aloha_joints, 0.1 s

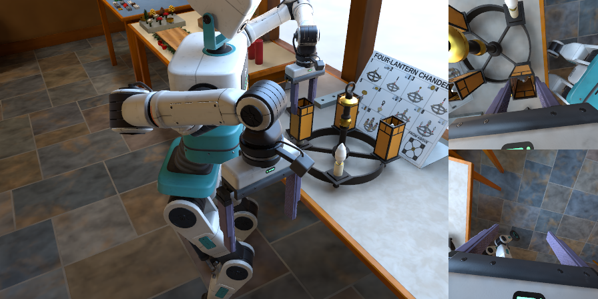R joints 31 126 -23 81 -60 106 -152, 234 -619 1145, 0 0 -100, -77 -64 0, 128. L joints 111 34 -93 122 -70 89 32, 334 98 985, 0 0 -100, -82 -57 0, 57. Torso joints 325. Base. Camera 264 -1138 1701, -14 80 -59, 99 13 -5
[1.938, 0.586, -1.623, 2.125, -1.228, 1.546, 0.563, 0.45, 0.533, 2.207, -0.408, 1.407, -1.055, 1.846, -2.656, 1.00, 0.325, 0.000, 0.000, 0.000]

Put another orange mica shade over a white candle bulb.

[1.899, 0.588, -1.652, 2.147, -1.285, 1.512, 0.577, 0.37, 0.533, 2.207, -0.409, 1.408, -1.055, 1.846, -2.656, 1.00, 0.326, 0.000, 0.000, 0.000]
